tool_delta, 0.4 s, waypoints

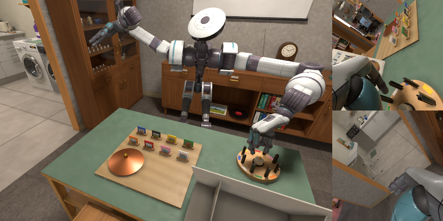R -398 186 1069, -51 37 -78, -67 40 62, 119, tips 21 -14 152, 30 130 154, 6 130 155. L 413 550 550, -1 94 -34, 98 8 19, 27, tips 22 -25 153, 22 -91 155, 9 -54 91. Base. Camera 648, 0 53 85, 100 0 0

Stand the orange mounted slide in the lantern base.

R500500500 L532409475496501483489t500492500i501511500m500500502 B500500500
